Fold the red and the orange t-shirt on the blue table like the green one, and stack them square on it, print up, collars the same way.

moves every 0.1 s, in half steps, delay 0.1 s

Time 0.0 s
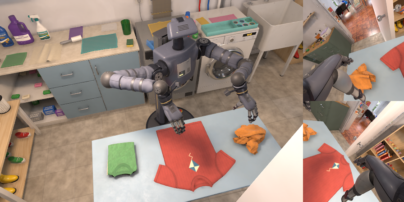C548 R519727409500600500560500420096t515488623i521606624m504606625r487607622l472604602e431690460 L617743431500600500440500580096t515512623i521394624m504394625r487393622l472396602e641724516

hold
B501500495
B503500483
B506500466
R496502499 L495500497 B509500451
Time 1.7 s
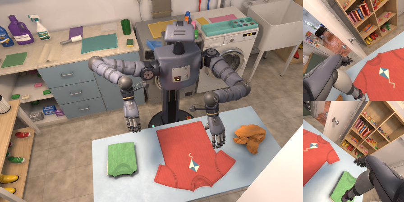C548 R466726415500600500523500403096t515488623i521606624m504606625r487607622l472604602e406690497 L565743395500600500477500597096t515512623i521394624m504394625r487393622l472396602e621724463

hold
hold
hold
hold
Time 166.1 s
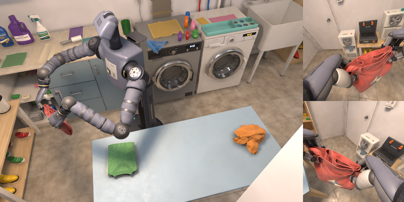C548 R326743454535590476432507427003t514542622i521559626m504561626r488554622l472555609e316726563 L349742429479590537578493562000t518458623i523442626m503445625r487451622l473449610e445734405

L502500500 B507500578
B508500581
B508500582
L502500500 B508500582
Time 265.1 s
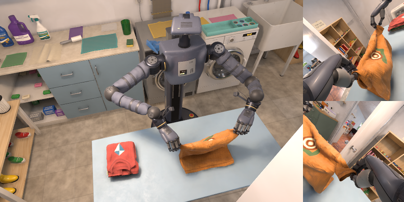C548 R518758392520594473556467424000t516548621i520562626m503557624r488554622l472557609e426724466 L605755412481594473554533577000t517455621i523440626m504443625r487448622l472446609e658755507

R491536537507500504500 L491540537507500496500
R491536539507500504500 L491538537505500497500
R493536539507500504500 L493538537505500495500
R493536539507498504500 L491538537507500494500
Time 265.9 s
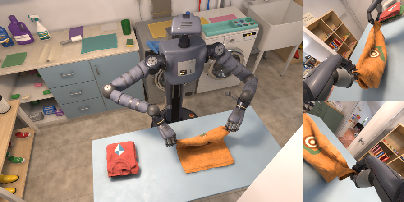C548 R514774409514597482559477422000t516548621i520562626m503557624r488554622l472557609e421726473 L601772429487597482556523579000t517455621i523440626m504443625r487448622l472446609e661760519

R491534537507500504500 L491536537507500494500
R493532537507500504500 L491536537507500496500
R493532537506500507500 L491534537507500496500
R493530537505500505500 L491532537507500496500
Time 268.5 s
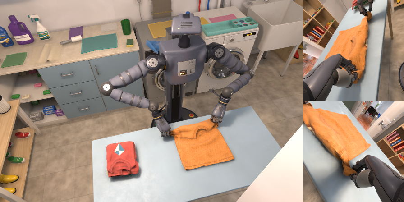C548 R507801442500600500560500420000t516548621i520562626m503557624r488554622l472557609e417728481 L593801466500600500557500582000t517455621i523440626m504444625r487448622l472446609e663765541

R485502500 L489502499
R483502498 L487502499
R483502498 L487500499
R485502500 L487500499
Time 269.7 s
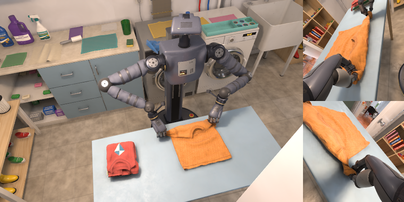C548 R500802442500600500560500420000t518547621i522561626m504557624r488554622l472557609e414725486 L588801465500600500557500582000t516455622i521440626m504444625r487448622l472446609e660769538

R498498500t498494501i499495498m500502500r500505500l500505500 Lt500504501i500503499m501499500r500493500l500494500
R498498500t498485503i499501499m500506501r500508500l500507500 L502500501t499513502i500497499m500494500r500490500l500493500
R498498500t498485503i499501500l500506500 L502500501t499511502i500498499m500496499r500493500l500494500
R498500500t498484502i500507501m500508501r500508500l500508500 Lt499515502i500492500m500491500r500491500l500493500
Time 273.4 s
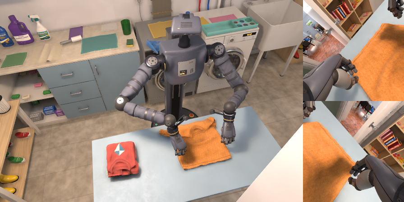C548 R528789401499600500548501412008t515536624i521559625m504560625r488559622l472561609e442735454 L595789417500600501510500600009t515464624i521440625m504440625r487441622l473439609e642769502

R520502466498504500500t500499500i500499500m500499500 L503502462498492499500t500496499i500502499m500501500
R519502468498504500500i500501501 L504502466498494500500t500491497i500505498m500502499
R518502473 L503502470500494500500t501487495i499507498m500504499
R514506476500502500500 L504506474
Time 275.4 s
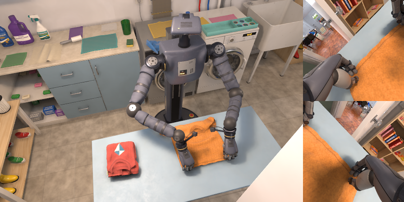C548 R538804384500600499542499409007t515535624i521557625m504558625r488559622l473561609e459743447 L597804398500600500499500600006t515464624i521443625m504443625r487442622l472439609e631769494

R503506489t500501500 L505504488m500499501
R507506486 L509502485i500498501
R508506483 L510502483m500498501
R508506482t500502499 L509504479
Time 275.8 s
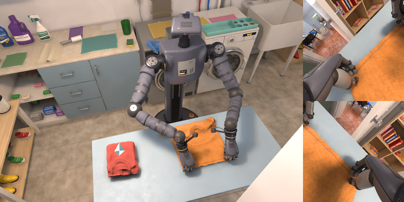C548 R539804382500600500542500409008t515535625i521558625m504558625r488559622l473561609e461743446 L598804396500600500499500600007t515465624i521442625m504443625r487442622l472439609e631768493

R507506480 L509504479
R509506479 L511504479
R509506479 L513504476t501499500
R509506479i499501501 L513504476
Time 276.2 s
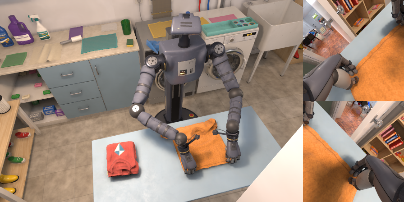C548 R541804379500600500542500409007t515536624i521558625m504558625r488559622l473561609e464743445 L600804393500600500499500600007t515465624i521443625m504442625r487442622l472439609e630766491

R509506479 L511504479i500498501
R510506481 L510504481
R508506483i500502501 L510504481i500497500
R509506485 L508504483t499500500m500498500
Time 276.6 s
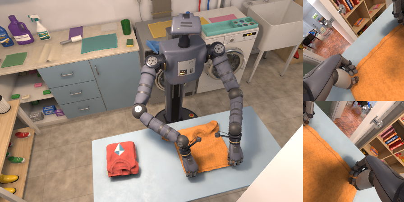C548 R543804375500600500542500409006t515536624i520557625m504558625r488559622l473561609e468743444 L602804388500600500499500600007t516464624i521443626m504442625r487442622l472439609e628764488

R507506486i501503501m499501501 L507504486
R506506490 L506504490t499500501
R505506495t500500501 L504502493
R503502497i500504501m500502501 L503498497
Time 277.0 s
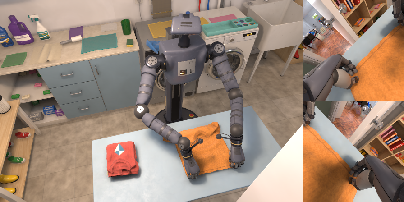C548 R544804372500600500542500409006t515536624i521557625m504557625r488559622l473561609e471743443 L603804386500600500499500600008t515464624i521441625m504441625r487442622l472439609e627763486

R502496501502498500500 L500492500500502500500
R501484506502494501500t501500500 L499482502502506500500i500500501m500501501
R500474508502494501500i500502500e491480496 L498472507502506500500t500500499i500502500m500501500
R501464510502494501500i500499499m501499499 L497464511502508500500
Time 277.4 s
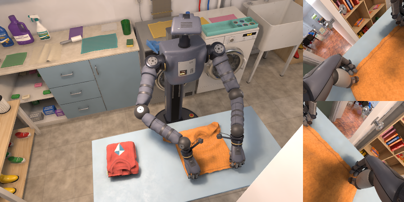C548 R545803373499600501544501410008t515536625i521560626m503559626r488559622l473561609e471742443 L603802386500600501501499600009t515464625i521440626m504441626r487442622l472439609e628762486

R500460515502492501500i500498499 L497460513502508500500
R500456515502490501500 L495458514504510499500e518484497
R500462515504490501500i500499500 L493462514504510501500e518484497
R500476508i500499500 L497476511
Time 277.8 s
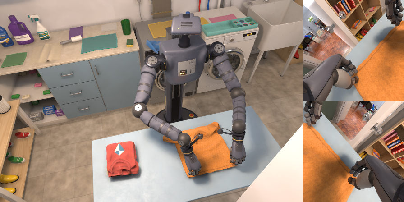C548 R545794375498600502549503413008t515536625i521559625m504558625r488559622l473561609e468738442 L603794388501600502507497600007t515464624i521442625m504442625r487442622l472439609e631759486

hold
hold
R500500500
R501500504500498500500t500502499r500499500l500499500 L499500502r500501500l500501500
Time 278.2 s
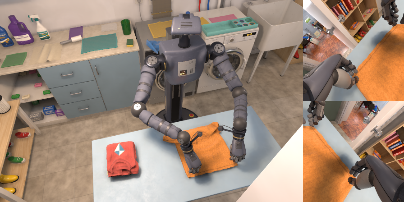C548 R545791376498600503551504414007t515536625i521558625m504558625r488559622l473561609e467736442 L602791390500600504509496600008t515464624i521442625m504442625r487442622l472439609e632758486

R501500520500494502500t500501499i500499500m500499500 L490500519502506500500t501495499i500503499m500501500
R500502539502490501500m499500500r500498500l500498500 L483502537504512499500t500498500i500502500m500502500r500502500l500502500
R500502548504486501500t500504499i500498499m500499500 L478502545504514499500t500497499i500502499m500501499
R500502549505486503500t499501500i500498500m500498500r500498500l500498500 L481504546504512499500t500500501i500501500m500502500
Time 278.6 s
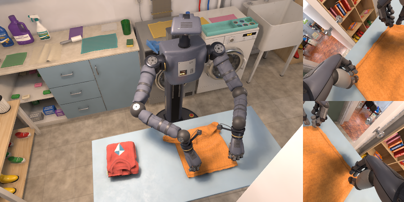C548 R545791380497600504554505416005t516537624i521557625m504558625r488558622l472560609e465737443 L600791394501600505514495599003t515461624i521444625m504442625r487443622l472441609e633760487

R501504545503488503500t500503499i500498499m500499499 L480504544504512499500t500498500m500501500
R503506543505488503500t500500501i500498500m500497500r500497500l500496500 L482506542506514499500t500499501i500501501m500502501r500504500l500504500
R502506541505488503500t500502501i500496501m500496501r500495500l500495500e488494503 L481506540506514499500t500496500i500503500m500505500r500505500l500506500
R502506541505488503500i500497501m500496501 L481508540506512499500i500504500r500505500
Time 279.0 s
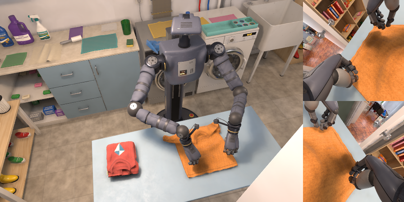C548 R545792390495600506562508422001t515540623i521555625m504556625r488555622l472557609e461737444 L596792403502600508523492597001t515460624i521445625m504444625r487444622l472442610e636763491

R502506539503488503500t500502500m500499500 L483508539506512500500t500496498i500502499m500501499
R502508539503488503500t501510496i500494497m500497498 L483508537506512499500t501486495i499507497m500502498
R503510534505488503500t502520492i499489495m500494497 L484508535504510499500t503476489i499513494m500505497
R502510532505488503500t502522491i499488495m500494497 L484510535504510499500t502484494i499509497m500504499
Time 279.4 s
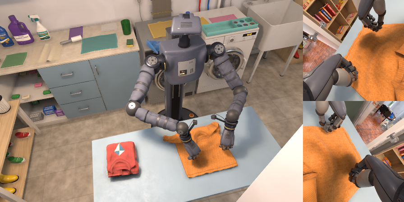C548 R545794399492599508569512428000t515542624i521552626m504552625r488551622l472553609e459737445 L592794412504599511532488594000t515457623i521447625m504448624r487449622l472447609e638765495

R502512531503488503500t502511496i499492497m500497499 L486512535506512499500t501495499i499505499m500501500
R504514530503488503500t501500499i500497499m500500501 L486514533506512499500t500501500i499502500m500499501
R505518528503488503500t500499500 L485518531504512499500
R505522528503488503500i500497499 L485522531504512499500m501500500
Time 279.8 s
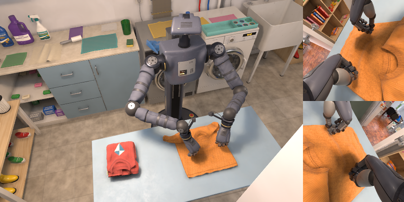C548 R545796406488599510575515435000t515544623i522553626m504551625r488551622l472553609e458738446 L589796419506599514539485591000t514456624i521446626m504448625r487449622l472447609e639767497

R504522526503490503500 L487522528506510499500m500501500
R502520524503492503500 L488520528505510497500
R500516525503494503500 L490516527503508497500t501497499
R498512525503494503500 L491512529503504497500
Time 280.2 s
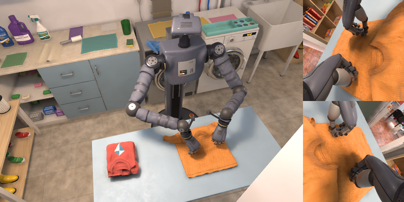C548 R546802412484598511579519442000t515543624i522552626m504550625r488551622l472553609e458740446 L586801426509598517547481586000t514457624i521447626m504448625r487449622l472447609e640769501

R496504526503496503500 L493506529504502499500
R494500526503500503500t501503499 L493500529504500499500
R495500528503500503500 L493498529504500499500t502486495i499508496m501503498r500503500l500503500
R493500529503500503500e494490500 L493500529503500497500t503476489i499514494m501506497
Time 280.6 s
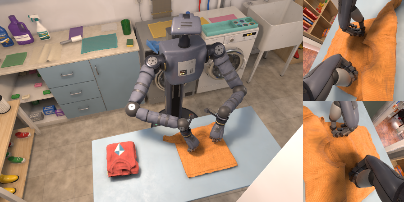C548 R545802417482598513580522444000t515543624i522552626m504550625r488551622l472553609e457740447 L584802432511598519548478585000t514457624i521447626m504449625r487449622l472447609e640770502

R493500531503500503500i499497499e494490500 L492500527503500497500t504472486i498517492m501507496
R493498529503500503500t501508498i499494498m500499499r500496500l500496500e491500504 L494500526504500499500
R491500531503500503500t502519492i498488495m501496497e493502504 L495500528504500499500i495514493
R493500531503500503500t504529486i498483492m501493496 L493500529503500497500t503482490i495507496
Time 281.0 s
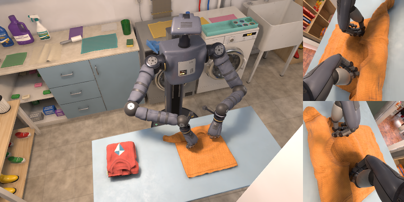C548 R543802424480597514579525444000t515543624i522552626m504550625r487550622l472552609e456739447 L583802438512597521547476585000t516446620i525454623m505449625r487452622l472450609e641771504

R493500531 L492500527503500497500t503484491i496509496
R493500531503500503500 L494500526504500499500i499512494
R491500531i499482492 L495500528504500499500i498512494
R493500531503500503500 L493500529504500499500m501508496
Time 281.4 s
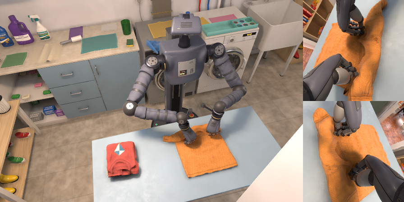C548 R542802430478596516579527445000t514548622i521553626m504550625r488547622l472549609e454739448 L582802444513596524547473584000t513443619i520451624m504448625r487452622l472450609e642772506

R493500531503500503500 L492500527503500497500t506486492
R493500531503500503500 L492500527503500497500
R493500529501500504500 L492500527504500499500t506486492
R494500526501500504500 L494500526504500499500
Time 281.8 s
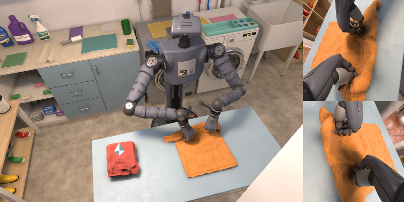C548 R540802437475595518578530445000t513548622i518554626m504551625r488547622l472549609e453740449 L580802450515595526547470583000t512443619i519452624m503447625r487452622l472450609e642773507

R496500517 L496500517
hold
L500500500502500500500
hold
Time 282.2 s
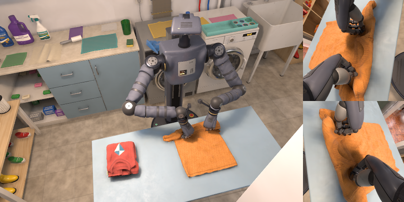C548 R539802441474595518577532445000t513548622i518554626m504551625r488547622l472549609e452740449 L579802454515595527546469583000t512443619i519452623m503447625r487452622l472450609e642774509

hold
hold
R497500513502500501500 L497500511
R494500526 L494500524501500498500
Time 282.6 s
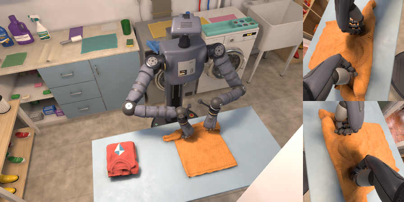C548 R539802441474595518577532445000t513548622i518554626m504551625r488547622l472549609e452740449 L579802454515595528546468583000t512443619i519452623m503447625r487452622l472450609e642774509

R493500531503500503500 L493500529503500497500
R491500531 L493500529503500497500
R493500531503500503500 L493500529504500499500
R493500529503500503500 L492500527504500499500
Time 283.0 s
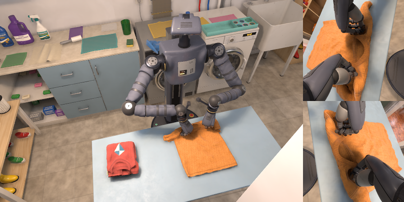C548 R538802447472594520577534446000t513548622i518554626m504551625r488547622l472549609e452741450 L578802459517594530546466582000t512443619i519452623m503447625r487452622l472450609e642775510

R493500529501500504500 L492500527504500499500
R493500529501500504500 L492500527503500497500
R493500529503500503500 L493500529503500497500
R493500531503500503500e501494498 L492500527503500497500
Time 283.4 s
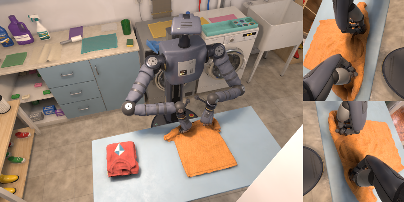C548 R536802453470593521576537446000t513548622i518554626m504551625r488547622l472549609e451741450 L576802465518593532545463581000t512443619i519452623m503447625r487452622l472450609e641776511

R493502531503500503500e501496498 L492500527504500499500
R495500528503500503500e502502500 L492502527504500499500
R493500529503500503500 L495502528504500499500
R493500529503500503500 L492500527503500497500
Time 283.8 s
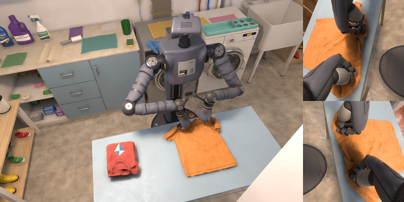C548 R534802460467592523575540447000t513548622i518554626m504551625r488547622l472549609e452742450 L574803472519592535545460580000t512443619i519452623m503447625r487452622l472450609e641777513

R493502529503500503500 L492500527505500497500e503496497
R493502529503500503500 L492500527e509490494
R493502529 L494502526504500499500e509492496
R493502531503500503500 L494502526504500499500e505494497
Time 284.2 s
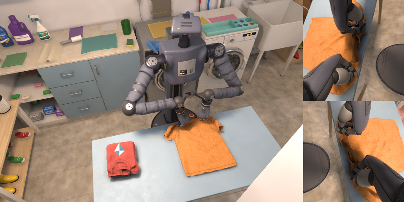C548 R533803465465590525574543448000t513548622i518554626m504551625r488547622l472549609e452742450 L573802477521591537544458579000t512443618i519452623m503447625r487452622l472450609e641776512

R493502529 L492500527503500497500e505494495
R494500526503500503500 L492502525503500497500e502494493
R498500517 L496502516e503496495
R500500506 Le502498500
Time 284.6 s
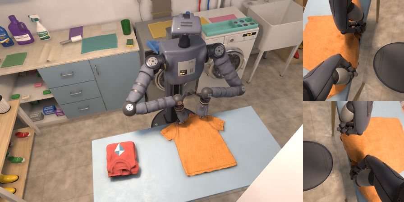C548 R531803472463589526573545449000t513548622i518554626m504551625r488547622l472549609e453744451 L571803483522589539543455578000t512443618i519452623m503447625r487452622l472450609e642775511

hold
hold
hold
hold
R500488500 L500486500e509488487
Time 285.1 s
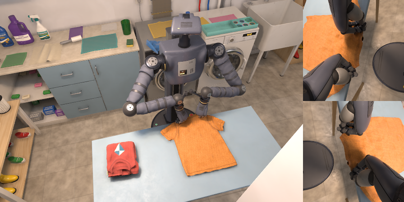C548 R531803472463589527573546449000t513548622i518554626m504551625r488547622l472549609e453744451 L572803483522589540543455578000t511442618i519453623m502447625r487452622l472450609e642775511

R500474498498500499500t504517492i502484494m500496498r500502500l500502500 L500474500499500502500t506495497i501506498m502506497r500498500l500498500e514474476
R499470496497502497500t503501498i502495497m500502499r500507500l499506500 L501470498497500503500t504509503i501497501m502501498r500494500l500495500e516470475
R497472497497504497500t502492502i501501499m500505500r500507500l499508500 L501472498495500503500t503519506i501491503m501498500r500490501l500491500e512474482
R495474497497504497500t501488502i500505500m500507501r500507500l500509500 L501474498494500501500t502521506i500489502m500494500r500491500l500493500e511478485
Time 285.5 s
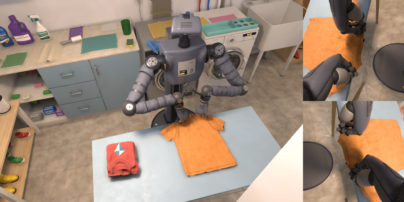C548 R531799472464590526573544448000t514547622i522553626m504551625r488550622l472551609e452742450 L572799483521590538544456578000t513443618i521452623m503447625r487450622l472448609e645771507

R495478495497504495500t501491502i500504500m500505501r500506500 L501478496496500501500i500490502m500495500l500494500e511482487
R495482489497506495500t500493500i500505500m500505500r500506500l501505500 L499482494495502503500t502522507i500488503m500493501r500496499l500495500e508484490
R495482481495508495500t500496500m500503500l500504500 L497484488495502503500t501522506i501487504r500497500
R495482466494510493500t500496500i500504500m500504500r500504500l500504500 L494484483495502503500t501524506i502485505m500493502r500496500l500496500
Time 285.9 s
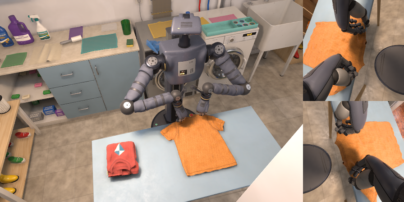C548 R530794470469592525572539443008t515535624i521559625m504559625r488559621l472561609e448739451 L571794482520592534545461580000t513446617i521452622m503445624r487440621l472439609e647766504

R497484455494512491500t500496500i500504500m500504500r500504500l500504500 L491484480493502506500t500523506m500494502r500498500
R496486445492516492500t500496500i500504500m500504500r500504500l500504500 L485486475491504506500t500526506i503484505m500491502r500496500l500496500
R495486439492518492500t500496500i500504500m500503500r500504500l500503500 L482488471491504504500t499524506i503484506m500492503r500499500l500498500
R495488433492518492500t500496500i500503500m500503500r500504500l500503500 L480488470491506504500t499527505i503483505m500490502r500496500l500496500
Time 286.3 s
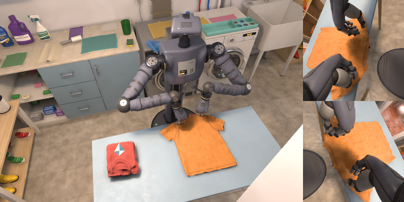C548 R530790460477595522568532434018t515531624i521563625m504564625r488564621l472566609e443736454 L569790476517594529549467581001t512458620i523444625m503441624r487436622l472435609e645765501

R496490429490518492500t500496500i500504500m500504500r500504500l500504500 L478488469491506506500t500509501i500493501m501496500r500498500
R500490426490518492500 L478490469491506506500t501506501i499493500m501495500r500496500l501496500
R500492426490518492500t500497500i500503500m500503500r500503500l500503500 L476494471491506506500i499495499m501496500r500497500l501497500
R501494430490518492500e496492501 L475496473491506504500i499497499m500496500r500497500l500497500
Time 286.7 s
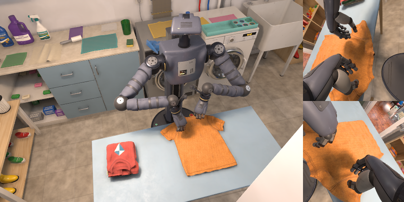C548 R530788444486597518560523424026t515526624i521568625m504568625r488568622l472570609e440735455 L564788469514597522553474581028t513475623i523431627m504433625r487433622l473431609e643764498

R500496434490518494500t500497500i500502500m500502500r500502500l500502500e501494498 L471496474491506504500t501502501i499498499m500497500r500497500l500497500
R502498435490516494500e505500497 L467498477493506506500
R504500435492514494500t500498500i500502500m500502500r500502500l500502500e507504496 L464500478493506506500t501502501m500498500r500498500l500498500
R504502433493514496500e511504493 L459500477493506506500
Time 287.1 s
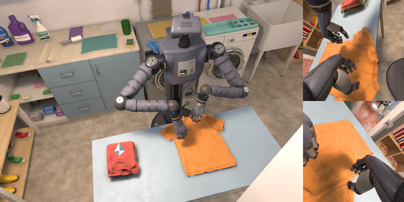C548 R530787431491599514552516416031t514524624i521570625m504570625r487570622l472572609e441734455 L558788464512598516557480579033t514477623i522429626m504430625r487430622l473428609e639765496

R503502431491516496500t501498500i500502500m500502500r500502500l500502500e512502491 L453500477491508506500t501501501i499499499m500498500r500498500l500498500
R505502431488516495500 L449502478491508506500
R505502431489516497500t500498500r500501500l500502500 L445502477493508506500i499498499r500498500
R506502433491516496500i500501500m500501500 L443502477493508506500l500499500
